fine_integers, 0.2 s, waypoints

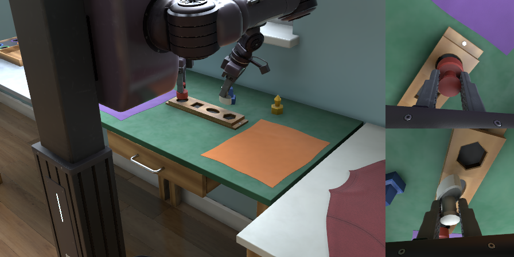R 510 54 830, -14 38 -91, -94 -34 0, 23. L 483 229 810, 0 0 -100, 86 50 0, 27. Base. Camera -552 -809 1430, 64 61 -47, 68 -73 -4
50974,5395,83019,-23408,16512,4974,2277,48314,22909,81034,-15676,-27218,-40,2660,0,0,0

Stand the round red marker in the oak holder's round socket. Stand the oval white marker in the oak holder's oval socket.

49404,7288,81778,-24715,14918,5248,18,48315,22903,81046,-15676,-27217,-40,30,-10,-9,4
